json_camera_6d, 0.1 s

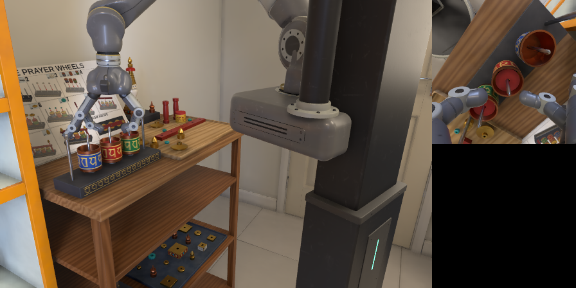R -283 -36 894, -5 95 32, -99 -1 -13, 44, tips 0 -35 158, 30 109 170, 0 32 161, -30 104 172. Base. Camera 396, 2 -94 -34
{"arm": {"position": [-0.283, -0.036, 0.894], "rotation": [0.117, 0.325, -0.938, -0.992, -0.007, -0.126], "gripper": 0.044, "thumb": [0.000, -0.035, 0.158], "index": [0.030, 0.109, 0.170], "middle": [0.000, 0.032, 0.161], "ring": [-0.030, 0.104, 0.172]}, "base": [0.000, 0.000, 0.000]}

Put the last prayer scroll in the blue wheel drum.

{"arm": {"position": [-0.261, -0.058, 0.921], "rotation": [-0.049, 0.324, -0.945, -0.998, -0.063, 0.030], "gripper": 0.046, "thumb": [0.000, -0.036, 0.158], "index": [0.030, 0.117, 0.164], "middle": [0.000, 0.034, 0.161], "ring": [-0.030, 0.122, 0.160]}, "base": [0.000, 0.000, 0.000]}
